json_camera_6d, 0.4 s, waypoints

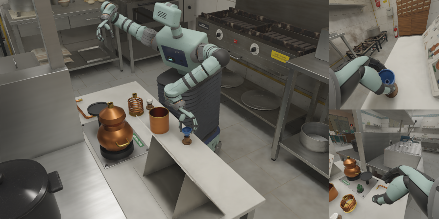R -329 -412 1674, 44 89 -4, -78 36 -51, 46, tips 13 10 105, 18 69 105, 3 68 105. L 108 102 1416, -11 99 7, -96 -12 24, 39, tips 13 -13 104, 18 -65 105, 3 -64 105. Base. Camera 927, -3 -84 -54
{"right": {"position": [-0.329, -0.412, 1.674], "rotation": [0.442, -0.259, -0.859, -0.779, 0.364, -0.510], "gripper": 0.046, "thumb": [0.013, 0.010, 0.105], "index": [0.018, 0.069, 0.105], "middle": [0.003, 0.068, 0.105]}, "left": {"position": [0.108, 0.102, 1.416], "rotation": [-0.250, 0.039, -0.968, -0.962, -0.120, 0.243], "gripper": 0.039, "thumb": [0.013, -0.013, 0.104], "index": [0.018, -0.065, 0.105], "middle": [0.003, -0.064, 0.105]}, "base": [0.000, 0.000, 0.000]}

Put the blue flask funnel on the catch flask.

{"right": {"position": [-0.329, -0.413, 1.674], "rotation": [0.442, -0.259, -0.859, -0.779, 0.364, -0.510], "gripper": 0.047, "thumb": [0.013, 0.010, 0.105], "index": [0.018, 0.069, 0.105], "middle": [0.003, 0.068, 0.105]}, "left": {"position": [0.088, 0.052, 1.397], "rotation": [-0.250, 0.040, -0.967, -0.963, -0.119, 0.244], "gripper": 0.024, "thumb": [0.014, -0.024, 0.103], "index": [0.017, -0.054, 0.103], "middle": [0.003, -0.060, 0.105]}, "base": [0.000, 0.000, 0.000]}
